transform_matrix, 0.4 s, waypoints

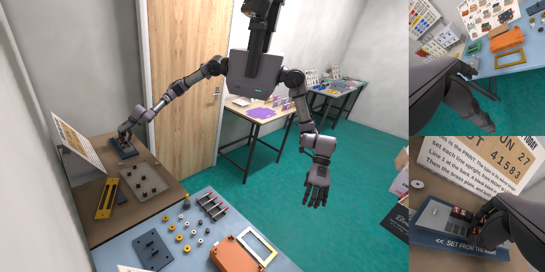R 372 -696 64, 1 -1 -100, 73 -69 1, 11, tips 14 28 124, 22 63 126, 5 45 62, -12 43 55, -28 41 50. L 487 386 198, 0 0 -100, -100 0 0, 96, tips 15 12 123, 26 -105 124, 5 -106 125, -16 -106 122, -40 -102 103. Base. Camera 1214 162 795, -81 -29 -51, -38 92 8
right matrix: 0.686 0.727 0.006 0.372 0.727 -0.686 -0.012 -0.696 -0.005 0.012 -1.000 0.064; gripper: 0.011; thumb: 0.014 0.028 0.124; index: 0.022 0.063 0.126; middle: 0.005 0.045 0.062; ring: -0.012 0.043 0.055; little: -0.028 0.041 0.050
left matrix: 0.001 -1.000 0.000 0.487 -1.000 -0.001 0.000 0.386 0.000 0.000 -1.000 0.198; gripper: 0.096; thumb: 0.015 0.012 0.123; index: 0.026 -0.105 0.124; middle: 0.005 -0.106 0.125; ring: -0.016 -0.106 0.122; little: -0.040 -0.102 0.103
base: 0.000 0.000 0.000

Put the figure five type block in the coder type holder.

right matrix: 0.692 0.722 0.008 0.416 0.722 -0.692 -0.008 -0.639 -0.001 0.011 -1.000 0.083; index: 0.022 0.064 0.126; middle: 0.005 0.044 0.068; ring: -0.012 0.042 0.061; little: -0.028 0.039 0.055
left matrix: 0.001 -1.000 0.001 0.487 -1.000 -0.001 -0.001 0.386 0.001 -0.001 -1.000 0.198
base: -0.001 0.000 0.001
